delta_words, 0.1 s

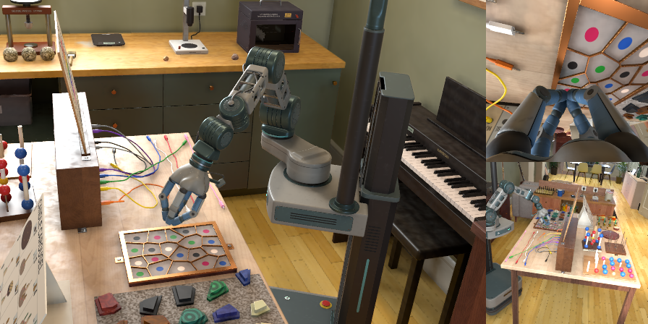R -136 863 1335, -41 88 -25, -16 -34 -93, 2, tips 0 -10 157, 12 0 158, 0 10 158, -12 0 158. Base. Camera 925, 3 45 89, 100 -7 0

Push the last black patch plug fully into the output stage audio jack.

R left 2 away 2 cw 1 close 2t500502499i495500498m500495497r504500498 B500500500
